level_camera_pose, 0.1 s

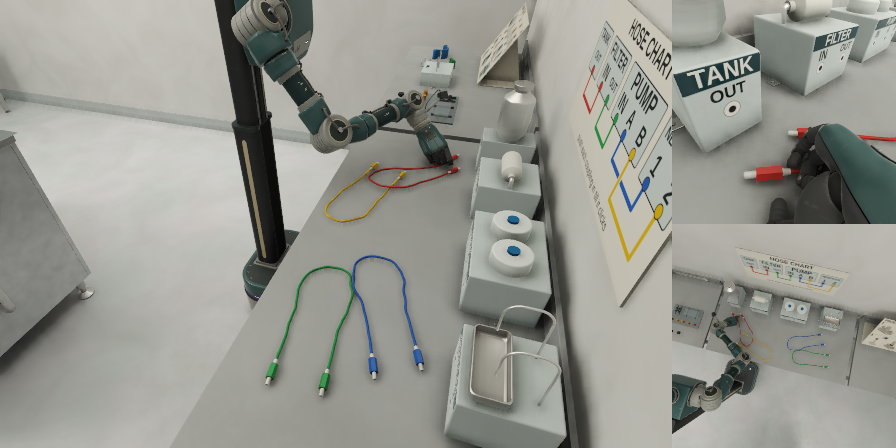R 358 690 1152, 51 86 9, 16 0 -99, 20, tips 17 23 107, 17 73 107, 6 44 75, -10 40 68, -22 39 59. Base. Camera 687, -1 64 77, 100 2 0
R589672538551586509516500401020t500500500i500500500m500500500r500500500l500500500 B500500500

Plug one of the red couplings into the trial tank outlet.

R590673538551585509516500401018t500500501i501497501m499500499r499501501
